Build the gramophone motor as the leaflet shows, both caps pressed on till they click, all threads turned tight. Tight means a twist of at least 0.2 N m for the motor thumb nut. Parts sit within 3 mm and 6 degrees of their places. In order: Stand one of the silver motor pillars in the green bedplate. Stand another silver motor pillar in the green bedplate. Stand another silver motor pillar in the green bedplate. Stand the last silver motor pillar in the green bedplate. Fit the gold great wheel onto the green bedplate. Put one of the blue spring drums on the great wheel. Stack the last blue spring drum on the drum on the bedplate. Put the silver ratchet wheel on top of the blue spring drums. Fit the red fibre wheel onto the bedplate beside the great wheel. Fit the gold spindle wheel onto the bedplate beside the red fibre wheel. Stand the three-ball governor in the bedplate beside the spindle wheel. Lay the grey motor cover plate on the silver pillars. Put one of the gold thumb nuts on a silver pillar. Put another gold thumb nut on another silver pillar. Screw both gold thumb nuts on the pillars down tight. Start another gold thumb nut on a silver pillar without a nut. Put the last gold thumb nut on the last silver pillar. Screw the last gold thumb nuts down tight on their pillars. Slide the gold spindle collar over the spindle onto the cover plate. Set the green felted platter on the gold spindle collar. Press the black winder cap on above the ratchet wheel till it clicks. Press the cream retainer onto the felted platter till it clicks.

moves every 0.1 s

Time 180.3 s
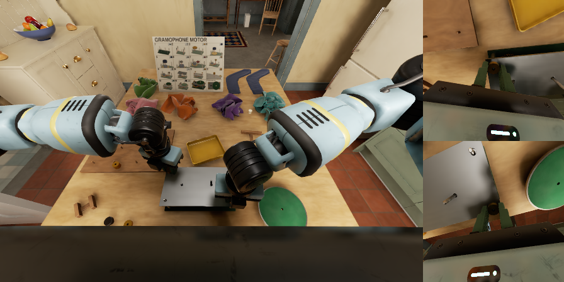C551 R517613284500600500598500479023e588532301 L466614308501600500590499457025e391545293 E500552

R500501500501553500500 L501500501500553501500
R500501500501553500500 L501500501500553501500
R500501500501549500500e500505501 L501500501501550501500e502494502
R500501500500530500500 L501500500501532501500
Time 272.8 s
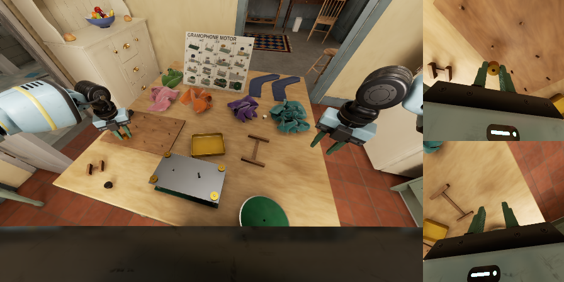C551 R591595318500600500576500435037e637527258 L409619352500600501592500538025e379547284 E500552

L537474478499507501500
L544484475499508500500
L546488473500508499500
L547488473500508500500e504492504
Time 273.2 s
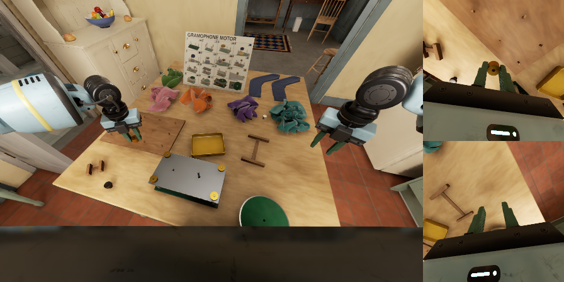C551 R591595318500600500576500435037e637527258 L428612341500600501596500527025e378543283 E500552

L547488473500508500500e508492508
L547488473499508500500e512493511
L547488472499508500500e513494512
L547488473500508499500e518494515
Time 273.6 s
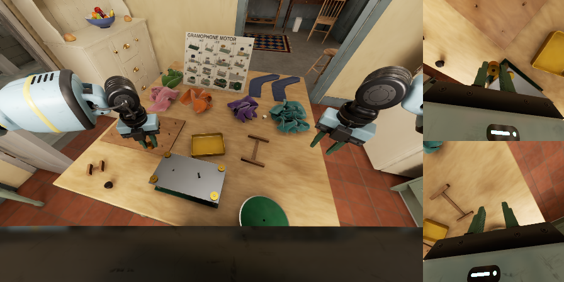C551 R591595318500600500576500435037e637527258 L448607328499600500599501515025e383540287 E500552

L547489472500508499500
L547487473500508500500
L546488473499508500500
L546488473499508500500
